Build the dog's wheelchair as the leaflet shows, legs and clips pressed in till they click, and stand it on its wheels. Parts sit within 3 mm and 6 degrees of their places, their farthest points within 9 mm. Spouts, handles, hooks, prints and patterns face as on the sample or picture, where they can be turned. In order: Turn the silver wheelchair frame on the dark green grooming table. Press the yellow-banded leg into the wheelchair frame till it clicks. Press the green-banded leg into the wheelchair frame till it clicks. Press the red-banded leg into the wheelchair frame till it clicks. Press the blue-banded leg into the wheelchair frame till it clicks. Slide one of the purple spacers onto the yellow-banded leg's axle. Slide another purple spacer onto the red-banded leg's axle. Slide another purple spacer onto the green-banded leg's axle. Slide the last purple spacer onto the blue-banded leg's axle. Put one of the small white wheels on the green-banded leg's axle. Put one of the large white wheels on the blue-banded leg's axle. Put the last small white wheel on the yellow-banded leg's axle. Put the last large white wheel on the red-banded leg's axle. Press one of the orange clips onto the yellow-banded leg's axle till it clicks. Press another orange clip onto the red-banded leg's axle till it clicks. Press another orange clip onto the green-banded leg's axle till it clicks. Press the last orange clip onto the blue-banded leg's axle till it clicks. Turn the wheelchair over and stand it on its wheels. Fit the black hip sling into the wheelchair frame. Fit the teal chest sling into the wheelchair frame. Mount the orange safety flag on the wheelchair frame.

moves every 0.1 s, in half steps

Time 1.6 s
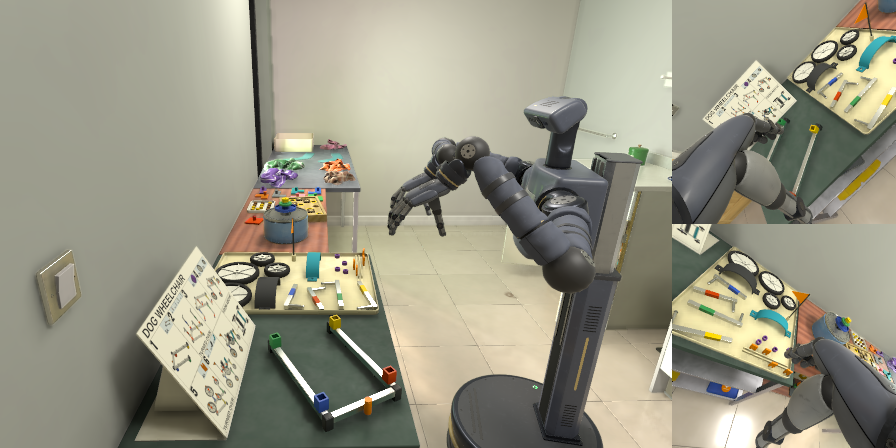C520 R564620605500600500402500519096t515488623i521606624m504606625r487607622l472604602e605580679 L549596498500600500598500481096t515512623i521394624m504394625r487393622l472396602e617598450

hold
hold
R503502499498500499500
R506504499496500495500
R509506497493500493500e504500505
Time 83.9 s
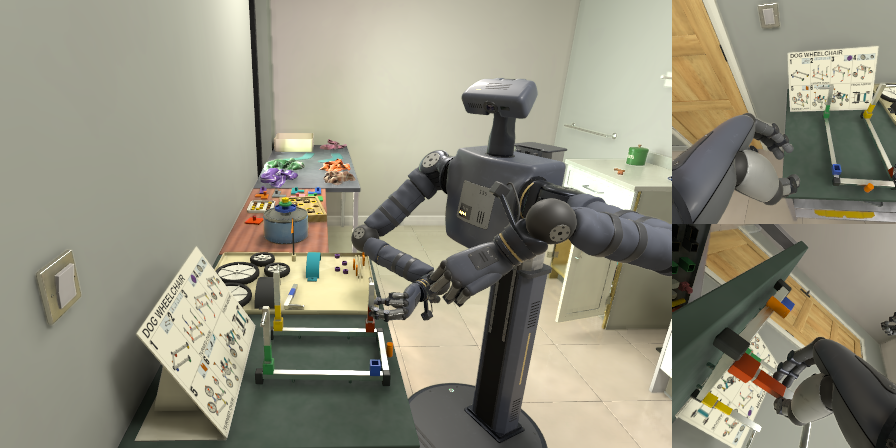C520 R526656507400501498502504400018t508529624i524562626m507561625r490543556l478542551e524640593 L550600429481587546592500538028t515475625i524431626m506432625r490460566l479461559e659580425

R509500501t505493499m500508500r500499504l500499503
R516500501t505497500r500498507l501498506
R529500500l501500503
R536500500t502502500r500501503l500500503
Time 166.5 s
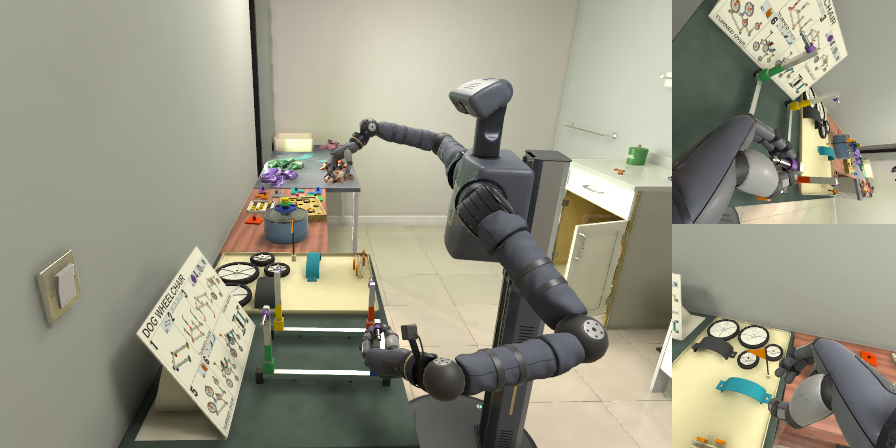C520 R502600650496587450400500508027t515525625i524568625m506567625r490540566l478539560e605577688 L523641457501500600589454499011t515467625i524442626m506441624r490457556l478458551e621628434

Lt502488496i498508497
Lt501490498i499507498m500502500
Lt501489497i499508497
Lt501490497i498507497
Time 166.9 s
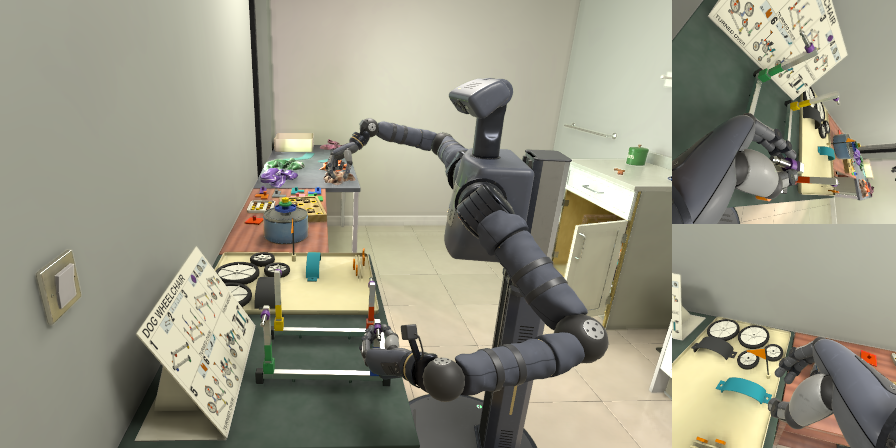C520 R502600650496587450400500508027t515525625i524568625m506567625r490540566l478539560e605577688 L523641457501500600589454499011t515467625i525443626m506441625r490457556l478458551e621628434

Lt501492498i498505498
Lt500497500i499501500m500501500
Lt500501500i500499500m500499500
Lt500502500i500498500m500497500
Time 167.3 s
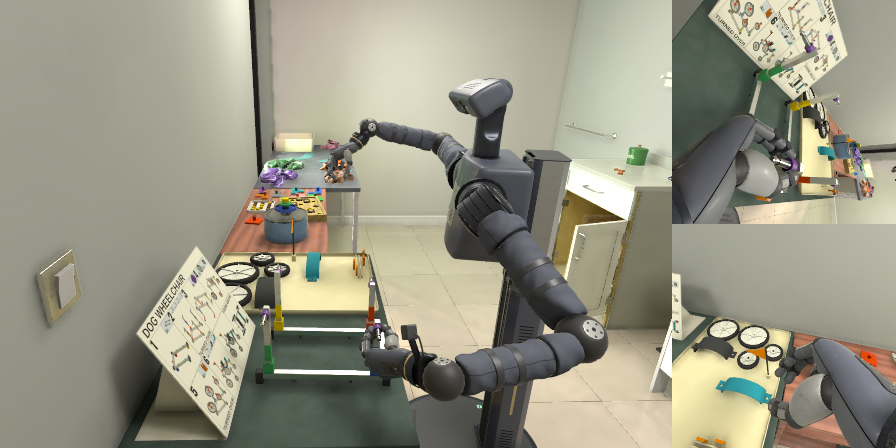C520 R502600650496587450400500508027t515525625i524568625m506567625r490540566l478539560e605577688 L523641457501500600589454499013t515469625i524441626m506440625r490457556l478458551e621628434

Lt500503500i500497500m500496500
L500500493t500504500i500496500m500495500
L500500483t500506499i500491499m500494500r500502504l500502504
L498500467t500504499l500501503
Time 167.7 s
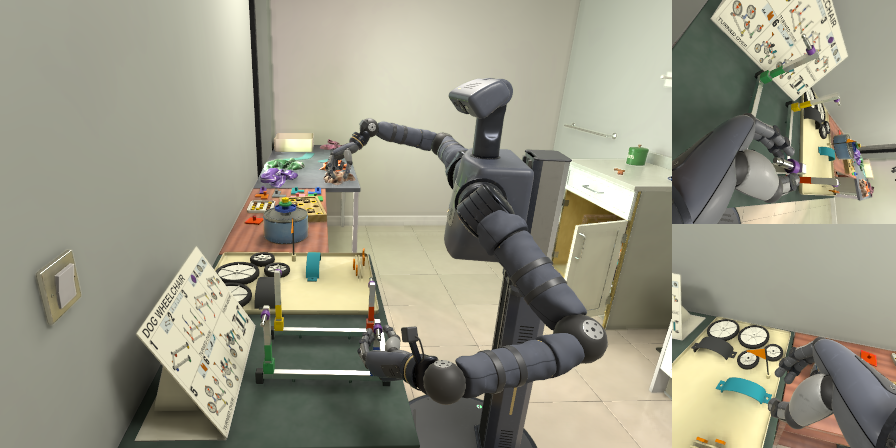C520 R502600650496587450400500508027t515525625i524568625m506567625r490540566l478539560e605577688 L523641454501500600589454499025t515474625i524435625m506434625r490458558l478459552e621628434

L500500454t500501499i500495499r500502507l501502506
L500500447i500499500l500501503
L498496446m501500500r500500504l500500503
L499478456r500500502l500500502
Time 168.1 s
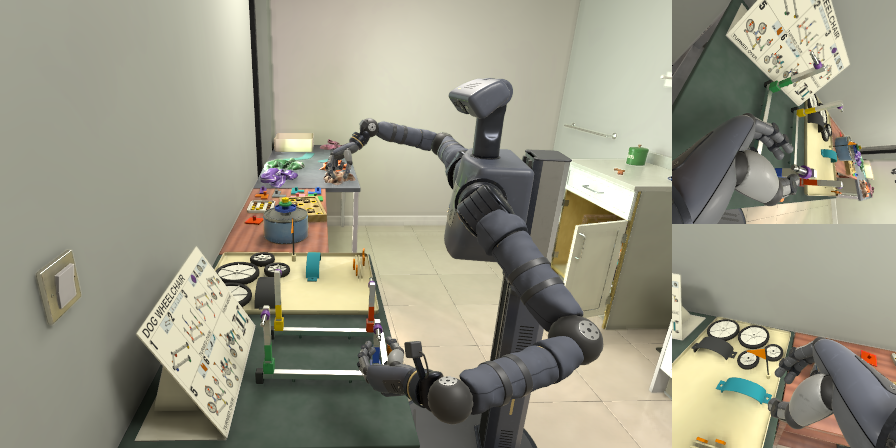C520 R502600650496587450400500508027t515525625i524568625m506567625r490540566l478539560e605577688 L523640443501500600589454499027t515474624i524432625m506432625r490459564l478460557e617627431

L500458468r500500502
L501436484r500500502e495496494
L501426496l501500501e497498498
L501452503
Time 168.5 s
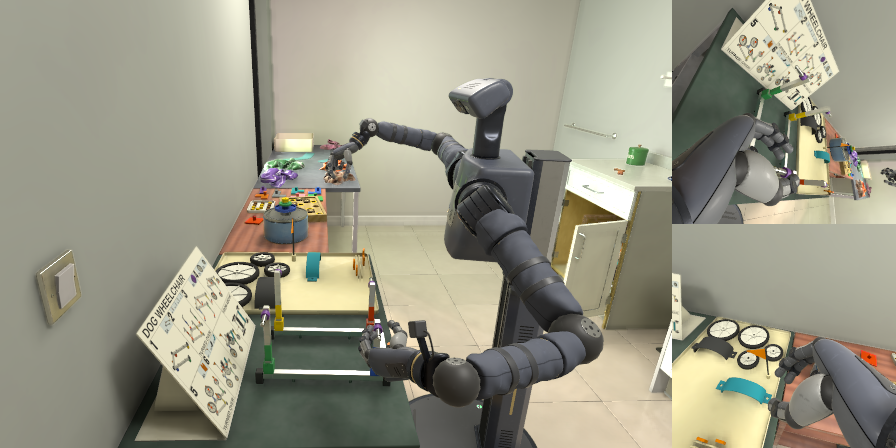C520 R502600650496587450400500508027t515525625i524568625m506567625r490540566l478539560e605577688 L523627440501500600589454500027t515474624i524432625m507432625r490460566l479460558e615625429

hold
L500500500l500501501
hold
B500500499
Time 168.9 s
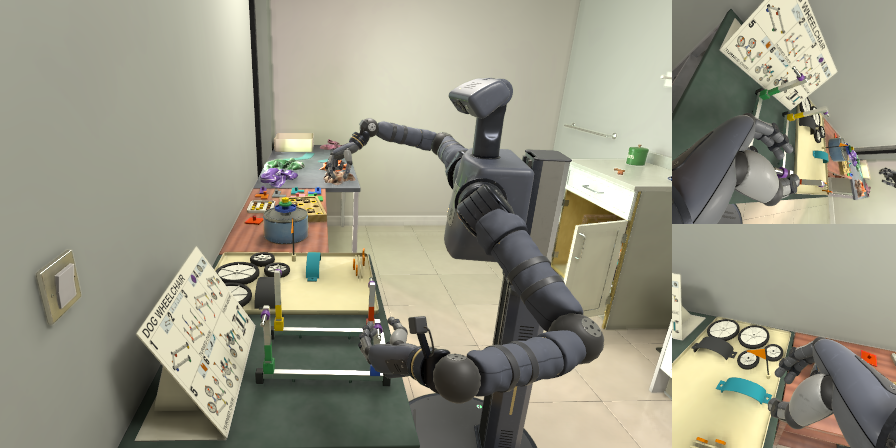C520 R502600650496587450400500508027t515525625i524568625m506567625r490540566l478539560e605577688 L523626440501500600589454499027t515474624i524432625m507432625r490460566l479461559e615625429

L500500500 B500500489
B500500471
R502500504 L499498502 B500500454
L499498504 B500500446
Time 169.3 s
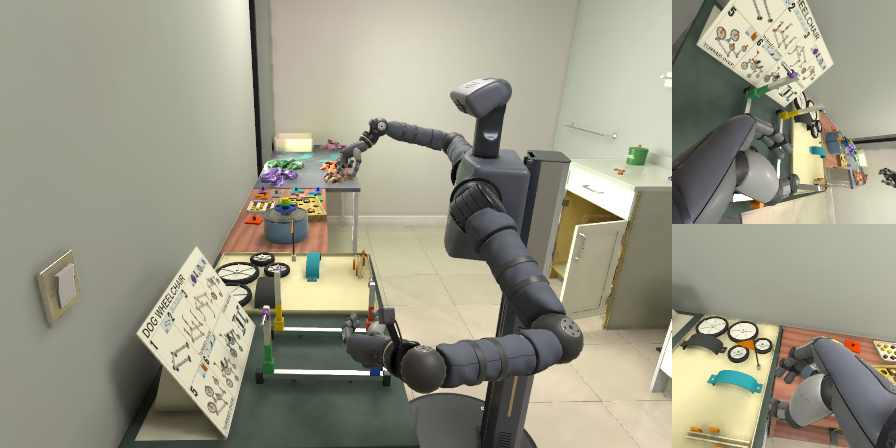C520 R513600661491587451402500518027t515525625i524568625m506567625r490540566l478539560e616577688 L513626449511500599588454490027t515474624i524432625m507432625r490460566l479461560e606625429

B500500447
B500500456
B500500473
R498500496
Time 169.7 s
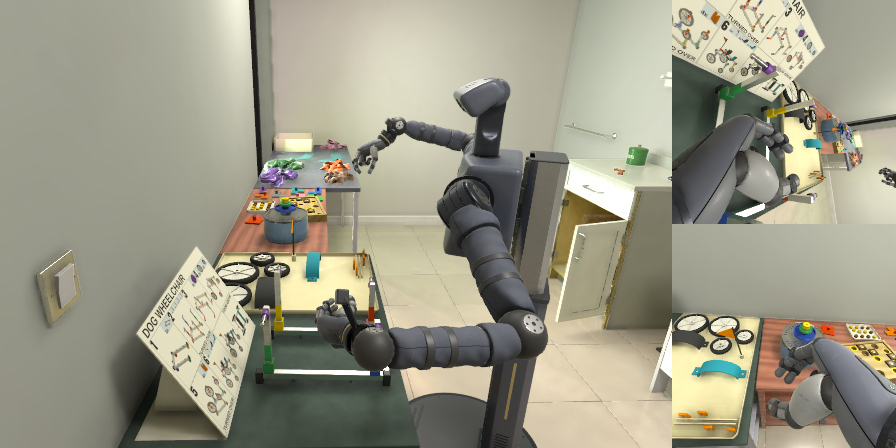C520 R527600672485586452404500529027t515525625i524568625m506567625r490540566l478539560e635577687 L502626462522500598587454480027t515474624i524432625m507432625r490460566l479461560e590625431

R496500495 L501502496
hold
hold
hold
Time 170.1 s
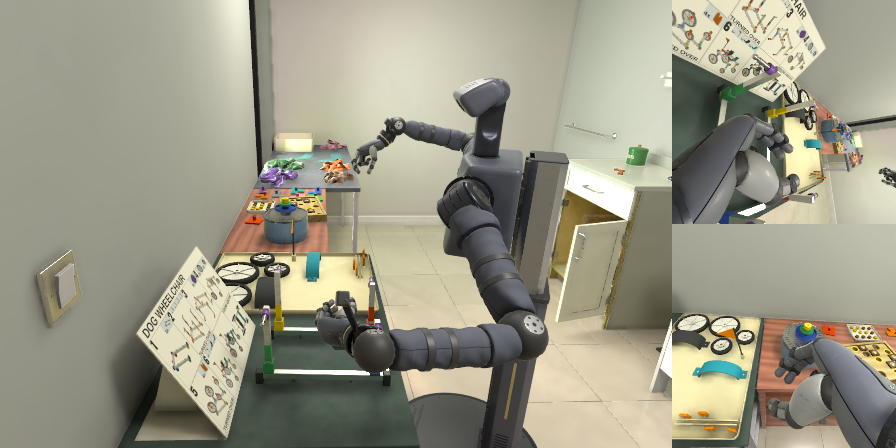C520 R526600671486587452404500529027t515525625i524568625m506567625r490540566l478539560e635577687 L503626461522500598587454481027t515474624i524432625m507432625r490460566l479461560e590625431

L490492510498502503500t500503500i500497500m500497500
L475484522494502508500t500512500i500488500m500488500
L454472539492504516500t500520500i500481500m500480500
L440462553488506521500t500525500i500476500m500475500
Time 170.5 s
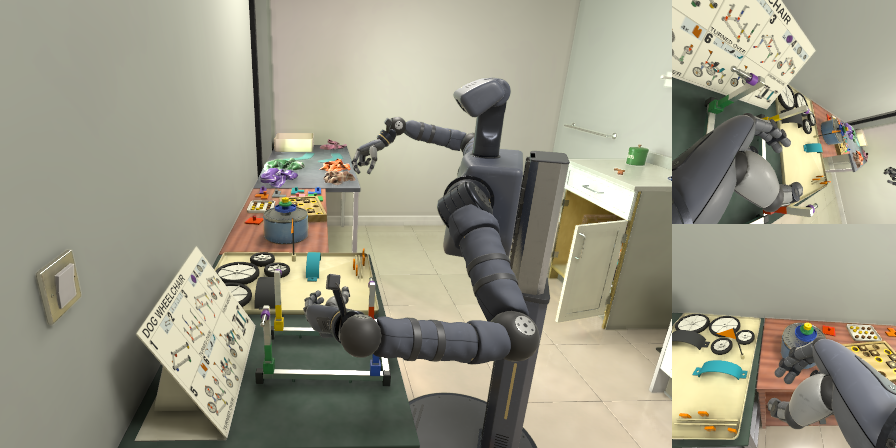C520 R526600671486587452404500529027t515525625i524568625m506567625r490540566l478539560e634577687 L495622468524507597590461480057t515489624i524417625m507417625r490460566l479461560e586624430

L430460564489508524500t500525500i499478501m500474500
L428468567490506522500t500519499i499485500m500481500e430480489
L427476569491504523500i500492499e431478491
L425484570494502523500i500495499e429480498
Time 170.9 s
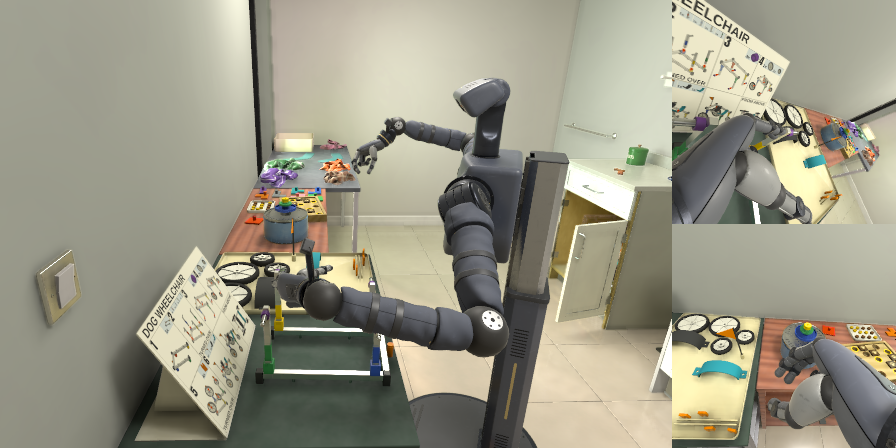C520 R526600671486587452404500529027t515525625i524568625m506567625r490540566l478539560e634577687 L479616483527518595595476478096t515511623i524398626m507394626r490460566l479461560e570621428

L425494570494500523500e430482503
L427504571494500523500e433482505
L434510579491502520500
L444512585488502518500
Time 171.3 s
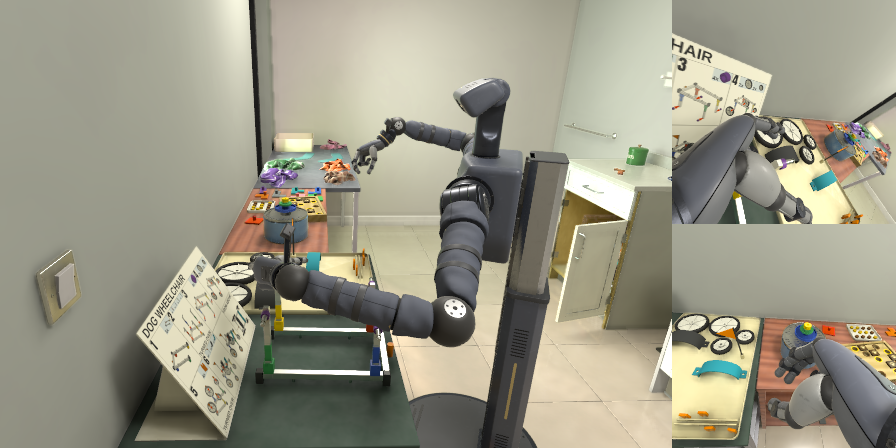C520 R526600671486587452404500529027t515525625i524568625m506567625r490540566l478539560e635577687 L464617499525529592597490476096t515512623i524395624m507394626r490460566l479461560e554616429

L459510588483504515500
L471510589479508513500
L480510590475510512500e438492528
L485510594472512512500e435512543
